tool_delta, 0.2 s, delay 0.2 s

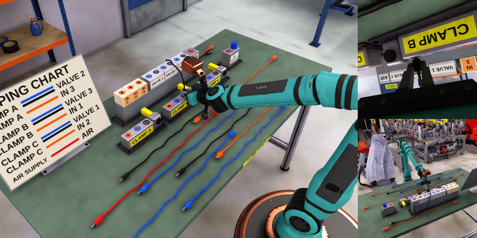R 27 828 1080, -55 41 72, -79 0 -61, 17. Base. Camera 908, 0 67 74, 100 0 0

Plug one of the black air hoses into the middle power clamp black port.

R511500504500501500483 B500500500
